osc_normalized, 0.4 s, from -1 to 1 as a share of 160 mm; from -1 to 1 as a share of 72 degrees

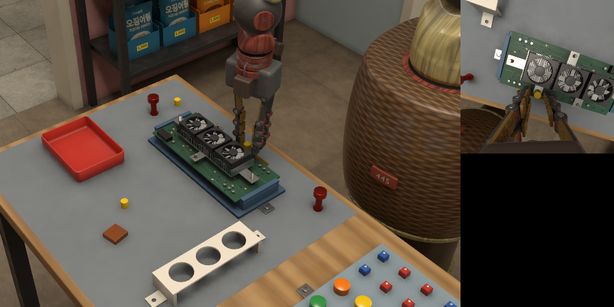R 371 -210 71, 0 0 -100, 26 -97 0, 26. Camera 1139 458 885, -56 -52 -64, -70 71 3

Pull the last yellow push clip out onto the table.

[0.008, 0.003, -0.003, 0.000, 0.000, 0.000, 0.99]
